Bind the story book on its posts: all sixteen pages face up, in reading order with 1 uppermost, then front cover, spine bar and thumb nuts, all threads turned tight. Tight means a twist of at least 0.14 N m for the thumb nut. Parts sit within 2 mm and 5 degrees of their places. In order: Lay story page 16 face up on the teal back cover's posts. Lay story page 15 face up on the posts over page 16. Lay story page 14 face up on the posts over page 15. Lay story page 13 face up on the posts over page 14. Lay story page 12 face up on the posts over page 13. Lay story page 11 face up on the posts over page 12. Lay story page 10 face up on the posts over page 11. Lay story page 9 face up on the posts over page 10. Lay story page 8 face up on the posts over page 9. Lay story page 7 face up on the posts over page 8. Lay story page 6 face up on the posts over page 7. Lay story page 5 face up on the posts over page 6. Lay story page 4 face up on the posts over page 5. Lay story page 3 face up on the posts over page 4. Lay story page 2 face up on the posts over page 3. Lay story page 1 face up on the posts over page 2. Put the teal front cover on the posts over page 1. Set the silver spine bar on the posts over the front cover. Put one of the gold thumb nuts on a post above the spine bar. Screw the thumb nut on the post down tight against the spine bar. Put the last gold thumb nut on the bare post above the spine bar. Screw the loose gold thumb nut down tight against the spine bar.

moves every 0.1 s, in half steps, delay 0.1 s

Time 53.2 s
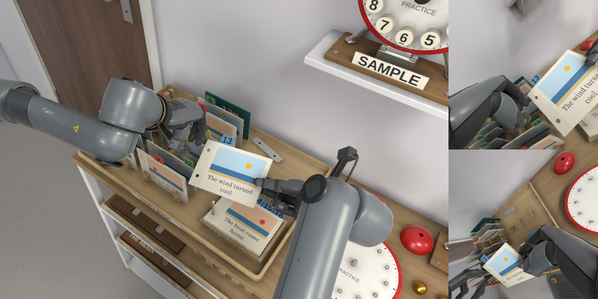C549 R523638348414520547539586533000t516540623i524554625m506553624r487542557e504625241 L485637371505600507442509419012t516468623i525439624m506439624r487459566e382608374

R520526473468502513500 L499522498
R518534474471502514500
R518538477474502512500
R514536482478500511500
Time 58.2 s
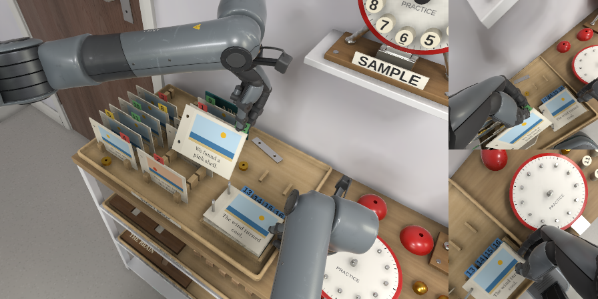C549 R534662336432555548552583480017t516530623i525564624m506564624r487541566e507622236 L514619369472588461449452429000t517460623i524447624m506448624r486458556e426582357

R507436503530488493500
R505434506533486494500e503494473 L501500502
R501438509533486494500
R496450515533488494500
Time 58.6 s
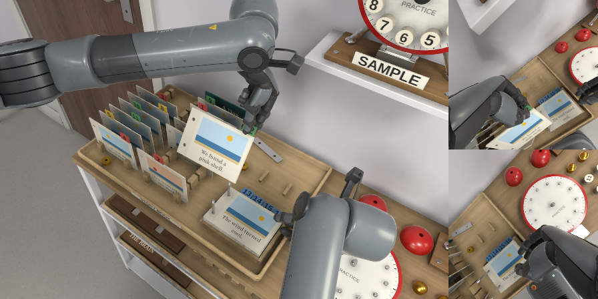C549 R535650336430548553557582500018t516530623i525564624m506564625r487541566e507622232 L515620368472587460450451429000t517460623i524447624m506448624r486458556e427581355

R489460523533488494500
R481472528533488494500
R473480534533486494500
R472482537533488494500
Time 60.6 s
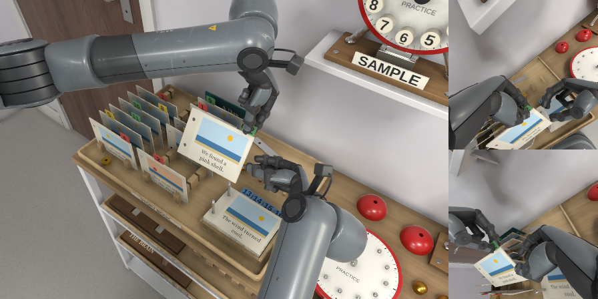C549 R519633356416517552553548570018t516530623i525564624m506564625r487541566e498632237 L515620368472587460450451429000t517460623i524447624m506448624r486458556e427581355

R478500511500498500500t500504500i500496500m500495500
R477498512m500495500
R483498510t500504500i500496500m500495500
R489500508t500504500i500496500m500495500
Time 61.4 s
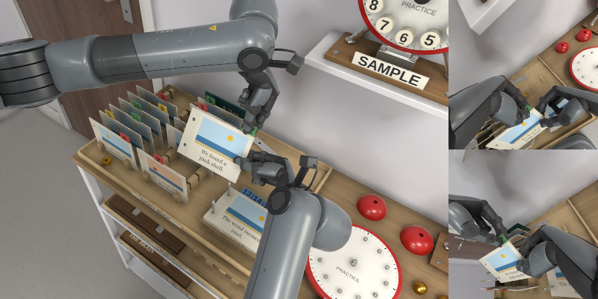C549 R513633360415516551551548571001t516537623i524556625m506554625r487541566e496633239 L515620369472587460450451429000t517460623i524447624m506448624r486458556e427581355

Rt500501500i500499500m500499499
Rt502512495i500494497m500493496r500500499
Rt503524489i499489495m500488493r500500497
Rt505532484i499484493m500484491
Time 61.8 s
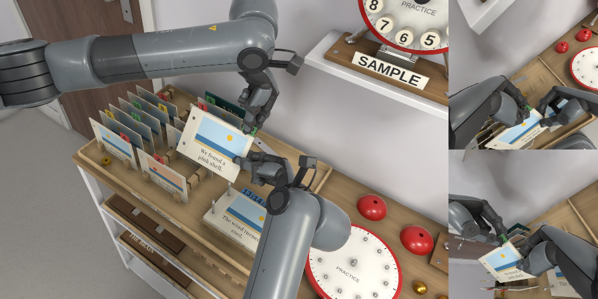C549 R513633360415516551552548571000t517538624i524555625m506553625r487541566e496633239 L515620368472587460450451429000t517460623i524447624m506448624r486458556e427581355

Rt504530485i499485493r500500497 Lt504478490i499513495m500511494
Rr500500497 Lt501492497i500504498m500504498
Ri499485493 L500498500t500501500i500499500m500499500
Rr500500497 Lt500501500i500499500
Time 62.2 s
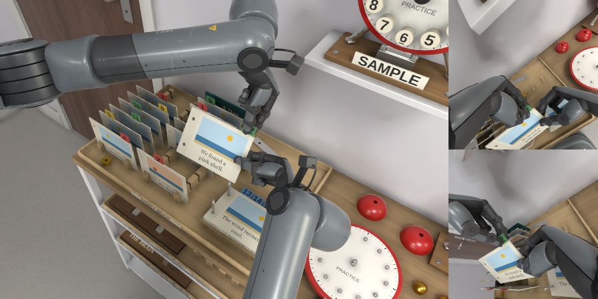C549 R513633360415516551552548571000t516540623i524554624m506552624r487541562e496633239 L515620368472587460450451429000t517461623i524446625m506447624r486458556e427581355

L501496502t500501500i500498500m500498500
Rr500501497 L504480509t500502500i500498500m500498500
R500500500498500501500 L504466519502500499500t500505500i501494500m500493500r500501502
R504502495492502503500 L484472529506500495500t500505500r500501505
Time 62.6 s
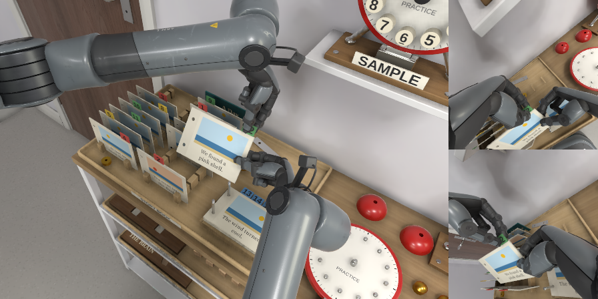C549 R513633360415516551551548571000t516540623i524554624m506552624r487541559e496633239 L516617370472588460450452428003t517464623i524444625m506445625r486458556e428578354

R509502489486502505500r500501498 L455488537511500492500t500503500r500501505
R511504485481502508500 L426508544515500489500r500501506e409550583
R513506483477502512500 L411522544516500488500r500501505e391554578
R516508478472502513500 L406530541516500488500r500501504
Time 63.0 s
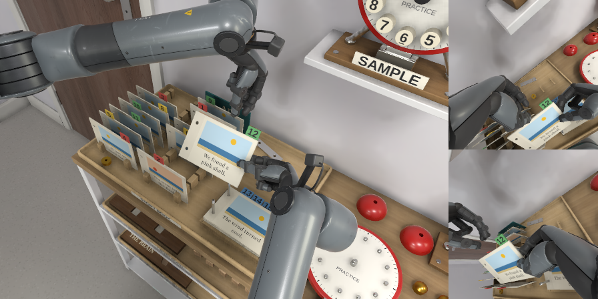C549 R515634357415517550550559564000t516540623i524554624m506552624r486542557e499630238 L505616379478593469447462424012t517467623i525439625m506439625r487459563e410587370

R520508476471504514500 L408530539516500488500r500500503
R523508471469504515500 L409528538517500490500
R522508472469504515500 L411528537519500489500
R523510474468504513500 L408530539518502487500
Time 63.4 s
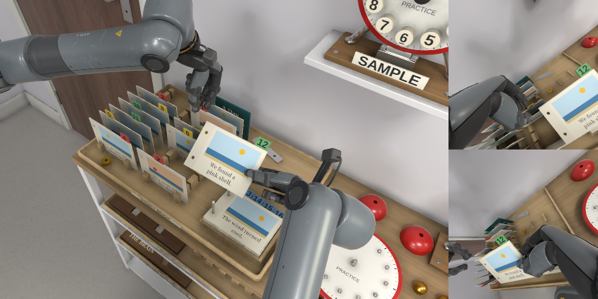C549 R519635352414519548544575550000t516540623i524554624m506552624r486542556e503627238 L487622387486597480444476421012t517467623i525439625m506439625r487460566e392595377

R520510476468502513500 L408530539516502488500
R520512473467502516500 L409530541517500490500e382510501
R520518473469504515500 L410530540517500490500
R521526475469504515500 L412528539516500488500
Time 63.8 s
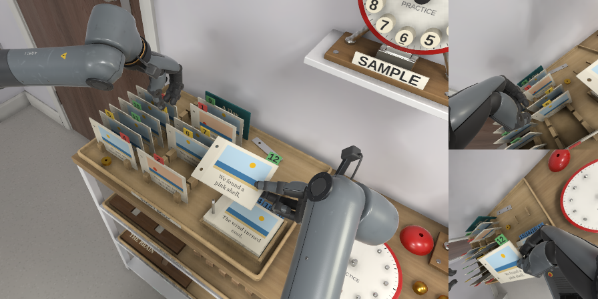C549 R524638346413520546534590525000t516540623i524554624m506552624r486542556e508621240 L465629398497600496442495418012t517467623i525439625m506439625r487460567e359600378

R521534475471502514500 L415532536516500488500
R516538478474502512500 L432538529513500491500
R514540482477502509500 L454544521510500493500
R511534487483502507500 L474542512
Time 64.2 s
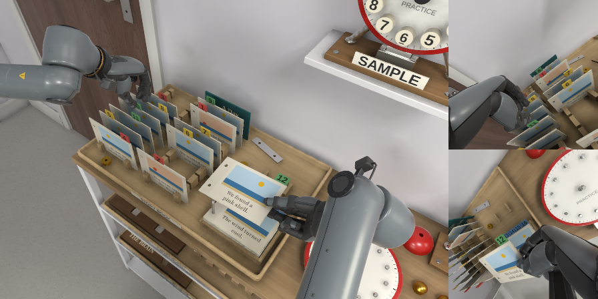C549 R528645341412521543526596507000t516540623i524554624m506552624r486542556e509618243 L450636404505600506442508419012t517467623i525439625m506439625r487460567e343600374

R509526491489502505500 L489534505503500500500
R504512495 L497520502
R500502497
hold
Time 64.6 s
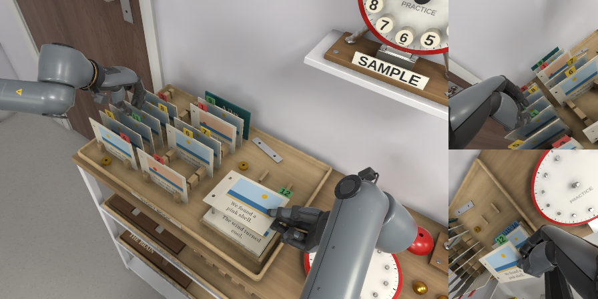C549 R529651339412521543522598498000t516540623i524554624m506552624r486542556e510617245 L447643406506599509442511419012t517467623i525439625m506439625r487460567e339602372

hold
R501506502502498499500
R500512503503496498500
R498510501503496498500
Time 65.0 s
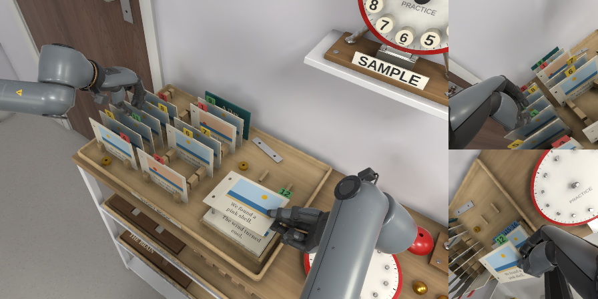C549 R530651339412521542523597499000t516540623i524554624m506552624r486542556e510618245 L447643406506599509442510419012t517467623i525439625m506439625r487460567e339602372

R500504500
hold
hold
R498504501 L503510498
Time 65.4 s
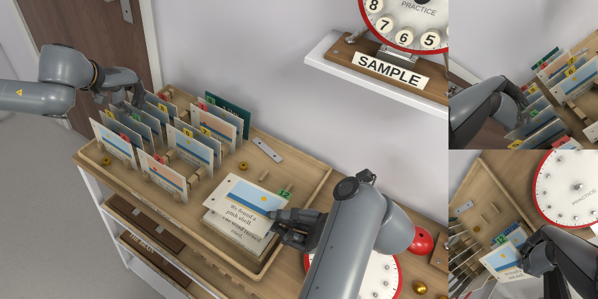C549 R529652339411521541524597500000t516540623i524554624m506552624r486542556e510618246 L447643406506599509442510419012t517467623i525439625m506439625r487460567e339602372

R498508501502502499500 L505520496
R499514498 L502528499
R499516498 L500528500t500499501i500504500m500503500e499506498
R500518500 L499520498t500497501i499506500m500505500
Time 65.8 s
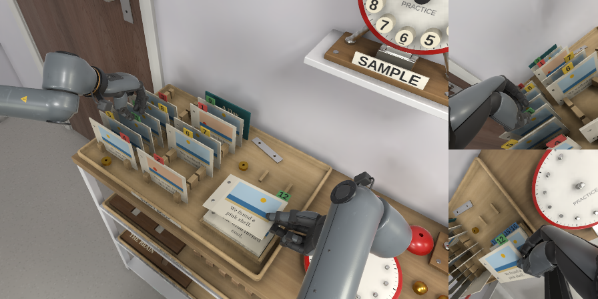C549 R529655339412522542524597501000t516540623i524554624m506552624r486542556e509619245 L447648406506599509442510419012t517467623i525439625m506439625r487460567e339604371

R500518500 L500512500t500496501m500505500
R500518500 Lt500494500i499506500m500505500
R500518500 Lt500494500i500505500m500505500
R498512501 Lt500494500m500505500
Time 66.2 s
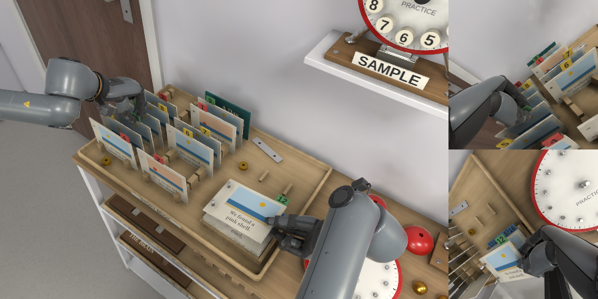C549 R529659339412522542524597501000t516540623i524554624m506552624r486542556e508620246 L448650406506599509442510419001t517463624i524445625m506445625r487460567e339605371

Lt501487495i499507497m500505497r500500499
Lt503475489i499512494m500510494r500500497
Lt505467482i499517491m500514490
Lr500500497
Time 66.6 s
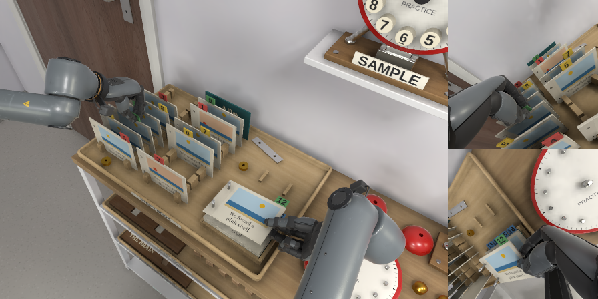C549 R529660339412522542524597501000t516540623i524554624m506552624r486542556e508620246 L447650406506599509442510419000t516460624i524447625m506447624r487460565e339605371

Li498519492m500516491r500500497
Lr500500497
R497498500 Lt505469485r500500497
hold
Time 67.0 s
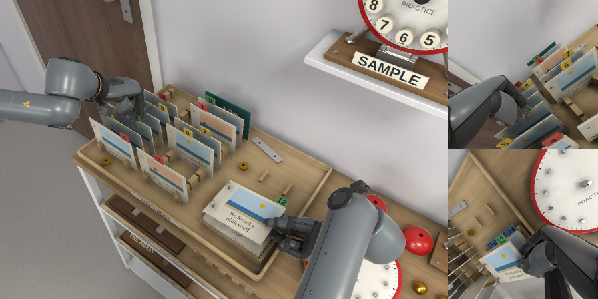C549 R529660339412522542524597501000t516540623i524554624m506552624r486542556e508620246 L448650406506599509442510419000t516460623i524447625m506447624r487459561e339605371

Lt505468484r500499497
hold
hold
R498502501499500498500t502515494i499492497m500492496 L497480500t506468484m500515492r500499498
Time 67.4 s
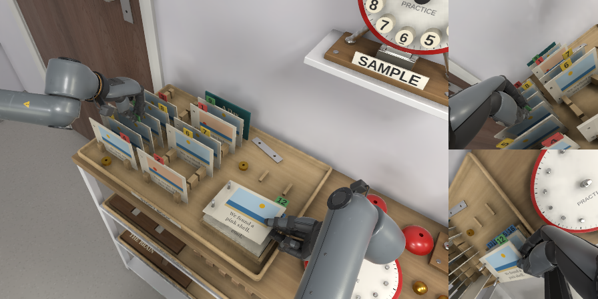C549 R529660339412522542524597501000t516540623i524554624m506552624r486542556e508620246 L448650406506599509442510419000t516460623i524448625m506447624r487459558e339605371

R496506501496500495500t500499500i500499500m500499500 L498458501
R494506499494500492500i500501500m500501500 L502436503497500502500
R493508500494500492500t500499500i500502500m500502500 L506422508492500506500
R493508500495500494500t500499500i500502500m500502500 L511412519485498511500
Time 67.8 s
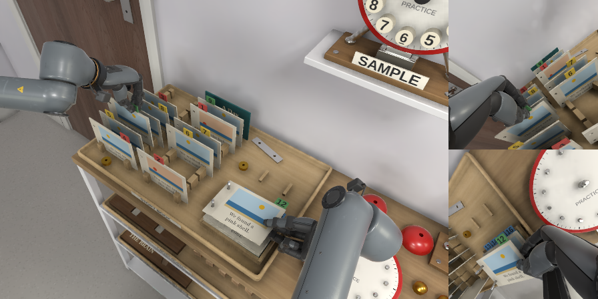C549 R529661339413527541529596497001t516538623i524556625m506554625r486542556e508620245 L448637407504600506442507419000t516460623i524447625m506447624r486458556e341599374

R494508502495500494500t500498500i500502500m500503500 L518408524481498514500
R500506500492500489500t500494500i501505500m500508500r500499504 L532410514476500515500
R505504496488500484500i501505500m500507500r500498506 L547420500476500515500e588466530
R510506493485500479500r500498507 L564452476481500514500e595476523
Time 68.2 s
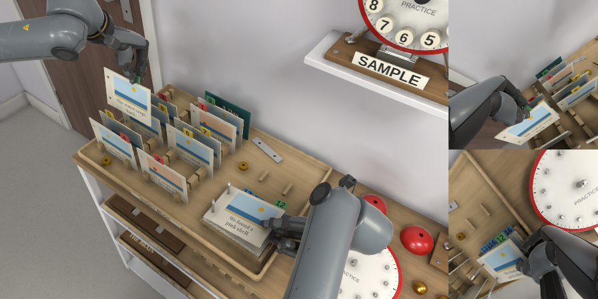C549 R528663339415535540535593493008t516534623i525560625m506559625r487542558e508620245 L453621409495600492443490419000t516460623i524447625m506448624r486458556e351594379

R515508489482500476500t500499501i500501500m500501500r500499506 L579484456484500512500
R518504487486498478500r500500504 L585502446487500509500
R518496487492498486500t500498501i500502500m500502500r500500503 L586506445489500508500
R513482491503498493500 L585506444489500508500
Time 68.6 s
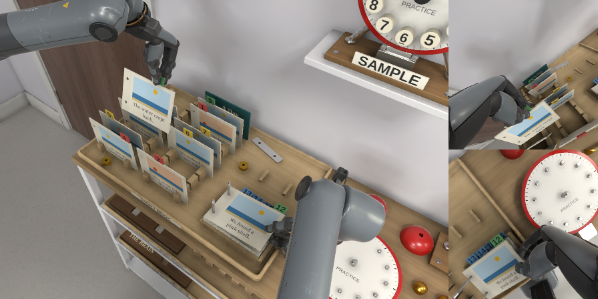C549 R532665337422552534550585483013t516532624i525562625m506562625r487540565e510618244 L469617400486597480444475421000t516460623i524447625m506447624r486458556e372591382

R508466497514498495500 L585506444489500508500
R506448501524496495500m500501500 L583506445489500508500
R507436503531494495500e504494465 L583506445489500508500
R506434505534492495500e503494466 L583504445487500507500
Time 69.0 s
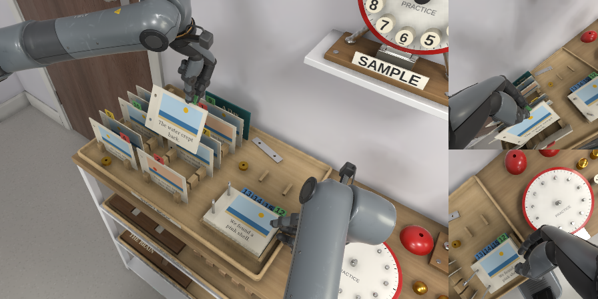C549 R534656336423551539554584495017t516530624i525564625m506564625r487540567e510618240 L488618387479593471446464424000t516460623i524447625m506447624r486458556e394590378

R503440508534492495500 L580506447487500507500
R495450514534492495500 L569506455490500507500
R486460522535492497500 L556504465492500506500
R479472530535492497500 L540502474494500502500
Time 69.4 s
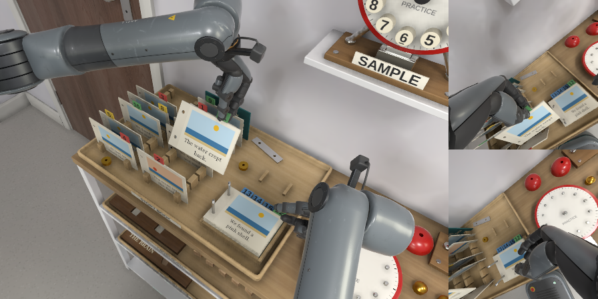C549 R533642340423542547557579523017t516530624i525564625m506564625r487540567e509619232 L506619375473588462449453428000t516460623i524447625m506447624r486458556e417584366

R473480534534492495500 L527502483496500501500
R470482537534494495500 L514500492
R471482535535494494500 L505500496
R473484534535494494500
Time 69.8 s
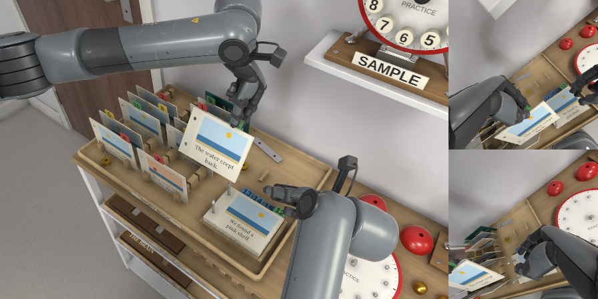C549 R528638346421533552558570542017t516530624i525564625m506564625r487540567e506623232 L509620373472587460449451429000t516460623i524447625m506447624r486458556e421582362

R471484535534494495500
R473484534531494495500
R476486532529494496500
R480490524525496497500
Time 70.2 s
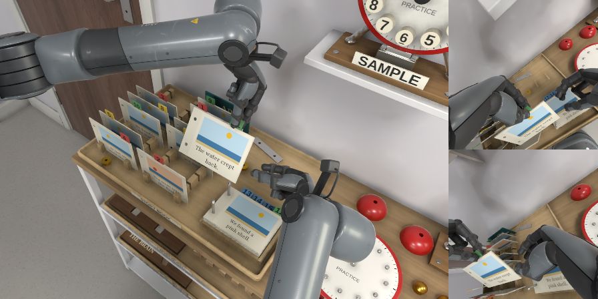C549 R522634354420523555558554561017t516530624i525564625m506564625r487540567e501628234 L510620372472587460449452429000t516460623i524447625m506447624r486458556e421583362

R486494518516496498500
R491496509509498499500
hold
hold
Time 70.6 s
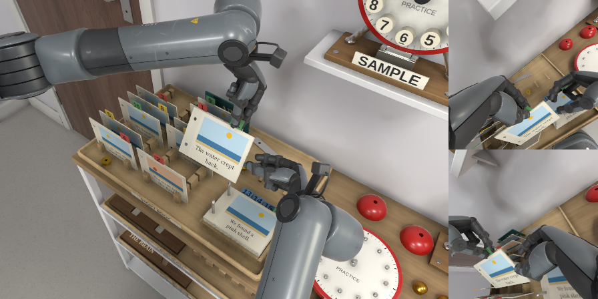C549 R520633357419519556557546568017t516530624i525564625m506564625r487540567e498631236 L509620372472588460449452429000t516460623i524447625m506447624r486458556e421583362

hold
R496498495498498501500
R491498491500494503500
R486498498
R481498508t501505500i500497500m500497500
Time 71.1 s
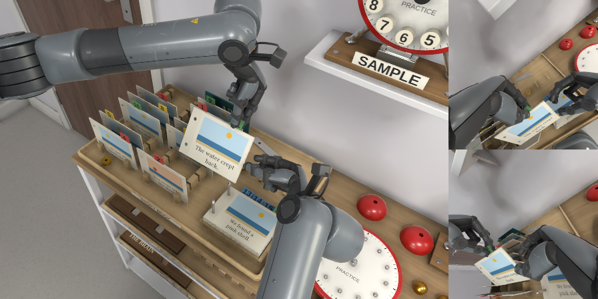C549 R519633356418518554555547569017t516530624i525564625m506564625r487540567e498631235 L510620372472588460449452429000t516460623i524447625m506447624r486458556e421583362

R479498512t501507500i500495500m500495500
R479500515t500507500i499495500m500495500
R484500512t500507500i499494500m500494500 Lt507468484i498519491r500499500
R487500507t500506500i499494500m500494500
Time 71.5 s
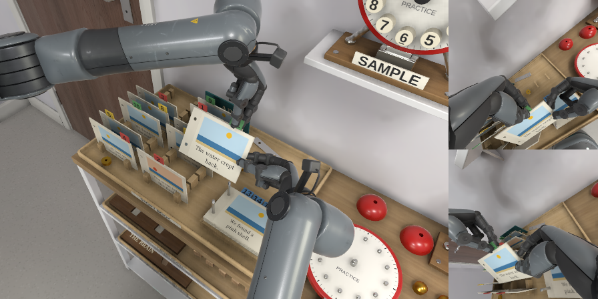C549 R515633359417518554555547569008t517536624i525560625m506560625r487540567e497632236 L509620372472588460449452429000t516460623i524447625m506447624r486458556e421583362

R492500503t500505500i499494500m500494500
R495500504t500503499i500498499m500499499
Rt502515494i499493497m500495497r500500499
R497498502t504527487i499488494m500490493r500500497
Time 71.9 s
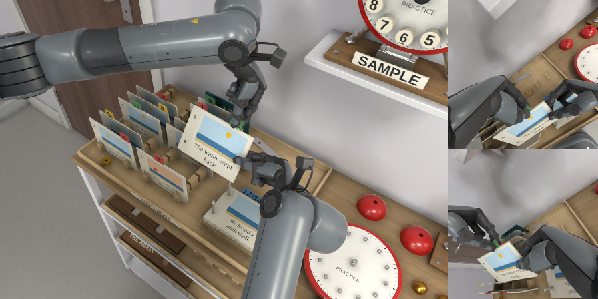C549 R513633360417518554555547569000t516539625i524556625m506555625r487540567e497632237 L509620372472588460449452429000t517460623i524448625m506448624r486457556e421583362

Rt505534482i499483492m500485491
Rt505532483r500500497
Rt505531484r500500497
Rr500500497
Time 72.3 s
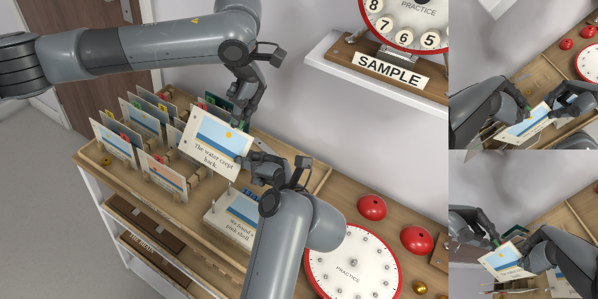C549 R513633360417518554555547569000t516542623i524556624m506555624r487540563e497632237 L509620373472588460449452429000t517460623i524447625m506448624r486457556e421582362

Rr500500497 Lt505475489i499515493m500511494
L500498500t502491497i500505498m500504498
Rr500501497 Lt500501500i500499500m500499500
Lt500501500i500499500
L501496502t500501500i500498500m500498500
